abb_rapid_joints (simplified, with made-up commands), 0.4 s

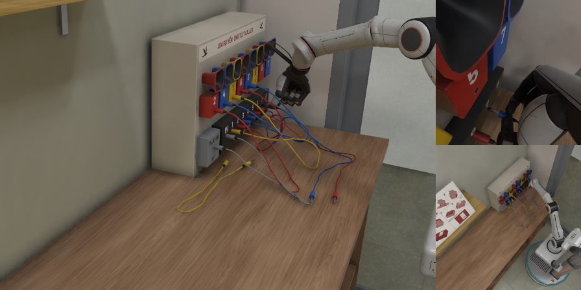R joints 28 42 68 -33 47 66, 770 -396 76, 36 19 -91, 8 -98 -17, 0, tips 25 51 154, 26 79 156, 9 65 88, -15 61 79, -31 59 72. Torso joints 425. Base. Camera 166 1379 684, 39 -84 -37, -90 -43 4
MoveAbsJ [28.2,41.5,68.4,-32.8,47.0,66.2], v10, fine, tool0;
g_MoveTo 0.0;
Set_thumb [24.8,51.2,154.4];
Set_index [26.0,78.7,156.3];
Set_middle [9.4,64.6,88.3];
Set_ring [-14.8,61.2,79.1];
Set_little [-31.5,59.2,72.1];
Set_torso [424.7];
Set_base [0.0,0.0,0.0];

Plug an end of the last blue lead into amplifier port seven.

MoveAbsJ [28.4,41.4,68.8,-31.6,45.2,66.1], v20, fine, tool0;
Set_thumb [25.8,62.3,149.6];
Set_index [28.0,67.7,150.4];
Set_middle [9.4,63.6,89.3];
Set_ring [-14.3,61.0,79.4];
Set_little [-30.2,59.1,72.8];
Set_base [0.0,0.1,0.0];
